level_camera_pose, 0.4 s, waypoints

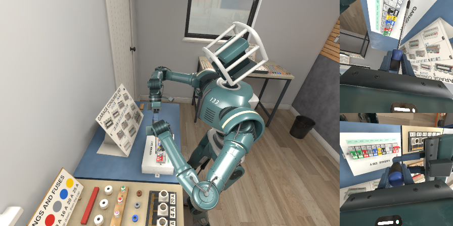R -35 604 741, 8 87 -49, 14 -49 -86, 29. L -35 634 717, -12 70 70, -99 -2 -15, 27. Base. Camera 847, 4 58 81, 100 -6 0
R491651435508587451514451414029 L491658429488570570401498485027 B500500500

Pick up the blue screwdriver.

R491651435507587451514451414000 L491658429488570570401498485042
